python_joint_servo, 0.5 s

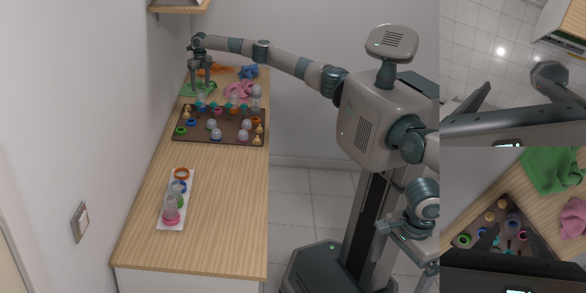R joints 86 78 -84 38 -92 91 -145, 432 -893 146, 0 0 -100, -97 -26 0, 74. L joints 10 104 1 114 107 -94 24, 405 546 292, 0 0 -100, 0 -100 0, 128. Torso joints 742. Base. Camera 1032 979 1111, -29 -77 -57, -94 35 1
right.servo_j([1.509, 1.359, -1.469, 0.662, -1.607, 1.584, -2.529])
right.gripper.move(0.074)
left.servo_j([0.170, 1.818, 0.024, 1.997, 1.876, -1.646, 0.420])
left.gripper.move(0.128)
torso.move(0.742)
base.move(0.000, 0.000, 0.000)

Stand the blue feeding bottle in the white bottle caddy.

right.servo_j([1.434, 1.370, -1.477, 0.698, -1.561, 1.520, -2.504])
left.servo_j([0.169, 1.818, 0.025, 1.997, 1.876, -1.645, 0.420])
